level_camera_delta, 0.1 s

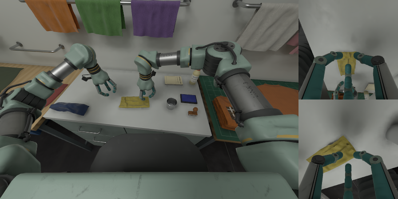R -19 481 405, 0 100 0, 48 0 -88, 32, tips 0 -24 146, 21 12 147, -21 12 147. L -244 455 421, 19 98 -2, -48 11 87, 32, tips 0 24 147, 21 -12 147, -21 -12 147. Base. Head 0 52. Camera 973, 0 79 62, 100 0 0

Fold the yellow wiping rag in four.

R500500498500475500501t500500500i500500500m500500500 L483497500500503495501t500500500i500501500m500501500 B500500500
